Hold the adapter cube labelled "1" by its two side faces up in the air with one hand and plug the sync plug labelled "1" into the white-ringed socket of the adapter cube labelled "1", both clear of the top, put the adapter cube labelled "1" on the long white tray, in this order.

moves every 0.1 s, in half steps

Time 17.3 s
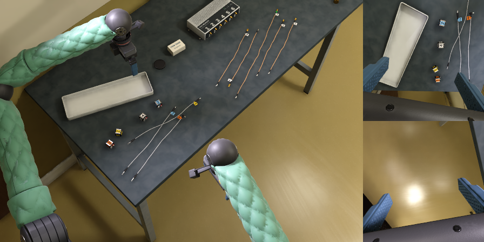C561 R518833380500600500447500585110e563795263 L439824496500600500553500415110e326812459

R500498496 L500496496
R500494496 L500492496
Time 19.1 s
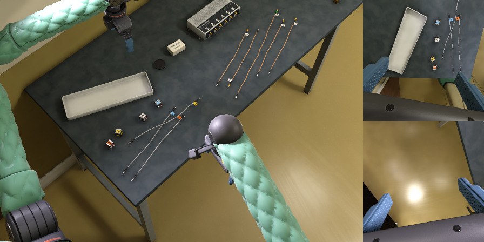C561 R518799380500600500447500585110e563762263 L439790496500600500553500415110e326780459

R500456496e499464514 L500454496e508450501
R500456496e499464514 L498454496e510452501
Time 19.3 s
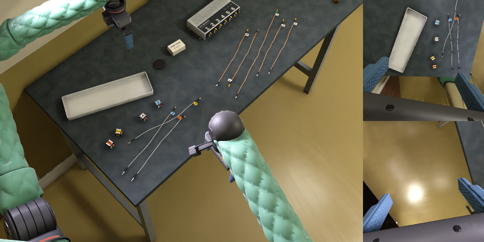C561 R518794380500600500447500585110e563758263 L439785496500600500553500415110e326775459

R500458496e499466514 L498458496e508454503
R500464498e501468514 L500464496e508456503
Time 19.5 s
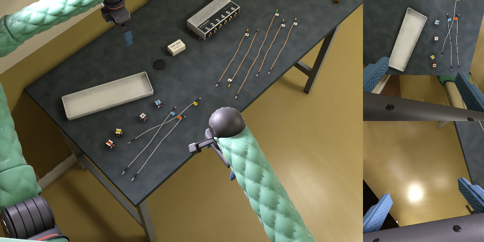C561 R518790380500600500447500585110e563753263 L438781496500600500553500415110e326771459

R498476498e501478514 L500474496e508466503
Le510480503
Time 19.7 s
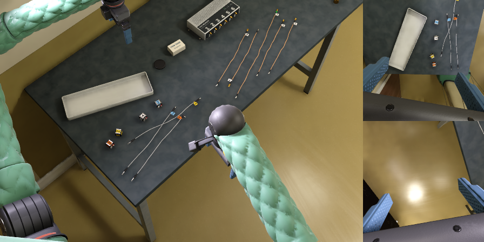C561 R518788380500600500447500585110e563750263 L438779496500600500553500415110e325768459

R500496496
hold
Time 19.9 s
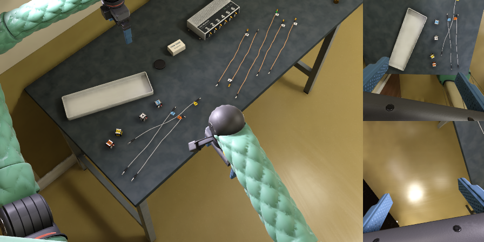C561 R518788381500600500447500585110e563750263 L439779496500600500553500415110e325768459

hold
hold
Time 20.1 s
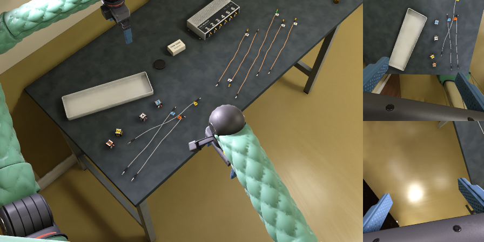C561 R518788381500600500447500585110e563750263 L439779496500600500553500415110e325768459

L506506495502500498500e513504507
L516522496504500496491e517518512
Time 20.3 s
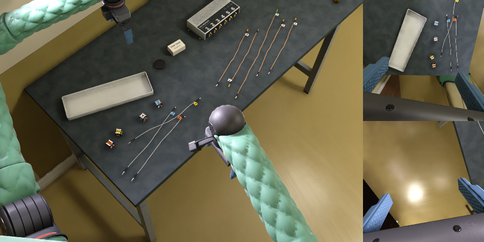C561 R518788380500600500447500585110e563750263 L439780496501600500553500415110e325768460

L530544499504498496500e522528516
L544560502505498493482
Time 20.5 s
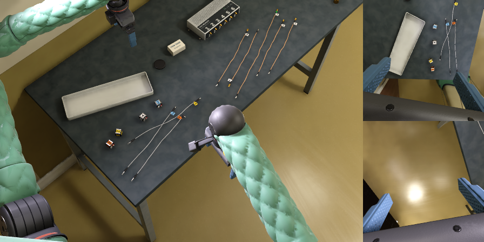C561 R518788380500600500447500585110e563750263 L443786496503600502554500416094e327772461

L559580502507498489500
L566592501509498487491
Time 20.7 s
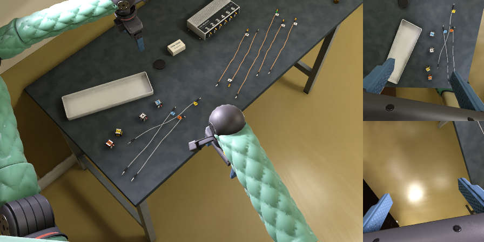C561 R518788381500600500447500585110e563750263 L450796497506600505555500416083e328774462

L568598501509498487500
L570602501511498485491e529502511
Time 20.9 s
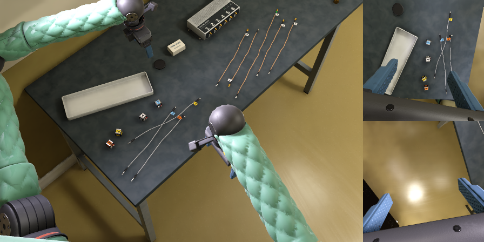C561 R518788380500600500447500585110e563750263 L458807498511599508555501417074e330776463

L571600503511498485500e533494511
L571600503511498485490e537496512
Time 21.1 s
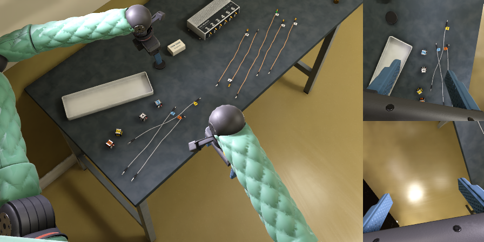C561 R518788380500600500447500585110e563750263 L465818499516598512556501417065e332776464

L571600503509498485500e548498515
L573604503509498485491e556496516
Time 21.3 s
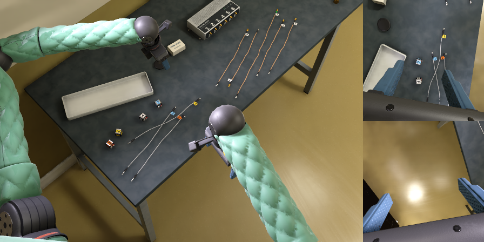C561 R518788380500600500447500585110e563750263 L473829499520597515557501418055e336776465

L573602503511498485500e558496516
L571598503511498485491e562496516
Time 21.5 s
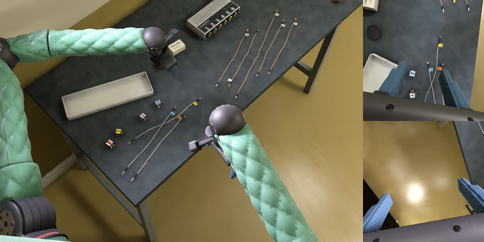C561 R518788381500600500447500585110e563749263 L481840500525595518557501418046e341776467

L573600503511498485500e572498517
L573600503511498485491e582502518
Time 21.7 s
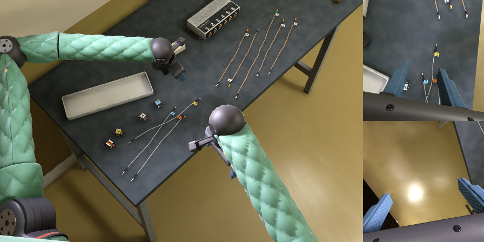C561 R518788380500600500447500585110e563750263 L489851501529593522558501419037e347775468

L571600503511498485500e586506517
L569598503509498485491e588506515
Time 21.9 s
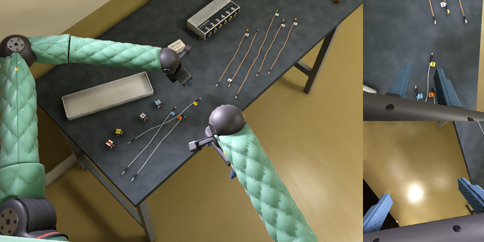C561 R518788380500600500447500585110e563749263 L494860501533591525559501419037e355776470

L561586502509498487500
L552574501509498489500
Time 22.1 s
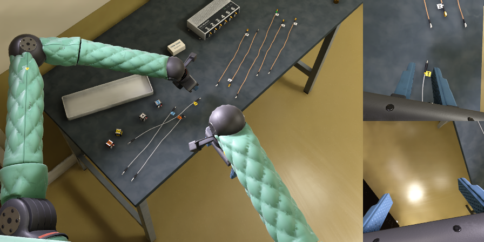C561 R518788381500600500447500585110e563749263 L502872502537589528560501420028e362777471

L538552500505498491500e559530510
L526532499503500494500e537534508
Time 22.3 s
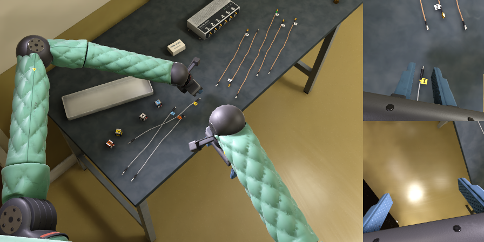C561 R518788381500600500447500585110e563749263 L506878502539587529560500420028e367779472

L512514501e523528506
L504500500502500498500e522514504
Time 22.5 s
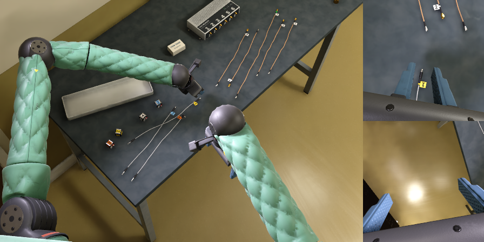C561 R518788380500600500447500585110e563749263 L507879502540587530560500420028e368782473

hold
L500496496
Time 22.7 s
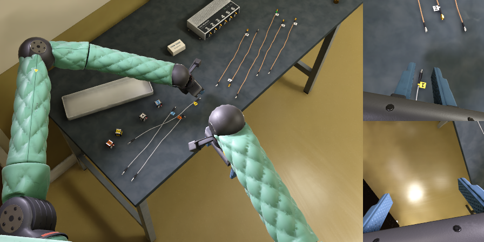C561 R518788380500600500447500585110e563749263 L508879502540587530560500420028e368783473

hold
L500504496
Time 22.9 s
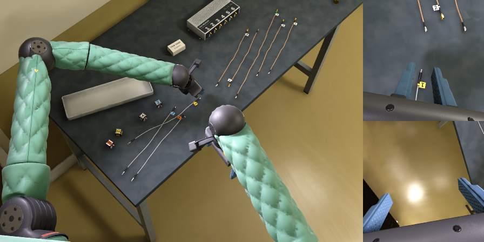C561 R518788380500600500447500585110e563749263 L508879502540586530560500420028e368783473

L500514498e521522504
L500528496e521540506
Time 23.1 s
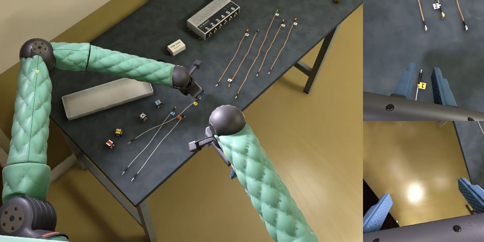C561 R518788380500600500447500585110e563749263 L508881502540587530560500420028e368784473

L502540496e521546506
L502548496e523548506
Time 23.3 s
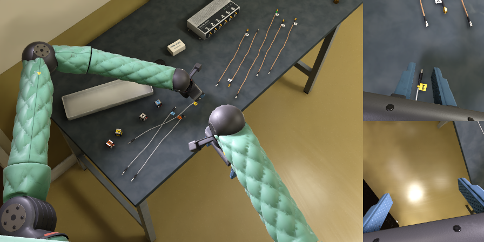C561 R518788381500600500447500585110e563749263 L508887502540587530560500420028e369789473

L502546496
L500538496
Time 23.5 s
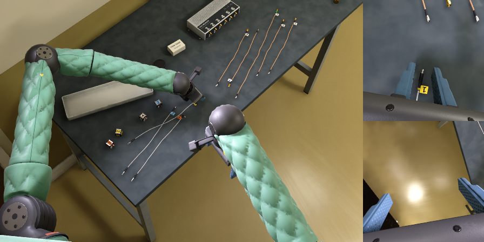C561 R518788381500600500447500585110e563749263 L508892502540587530560500420028e370793474

L502526496
L500516496
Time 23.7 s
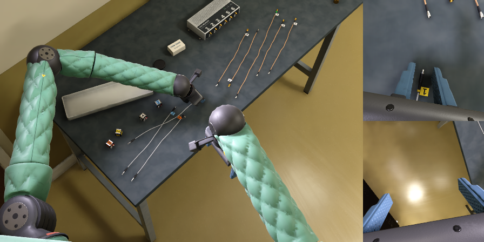C561 R518788381500600500447500585110e563749263 L508895502540587530560500420028e371794474

L500504498
L498502498
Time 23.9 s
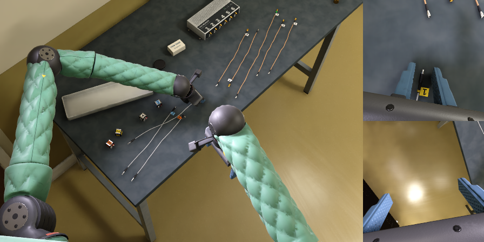C561 R518788380500600500447500585110e563749263 L508895502540586530560500420028e371794474

hold
hold
L498502498500502500472
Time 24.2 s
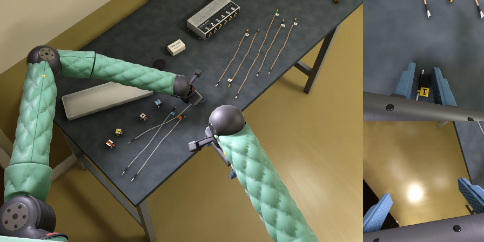C561 R518788380500600500447500585110e563749263 L508895502540586530560500420028e371794474

hold
hold
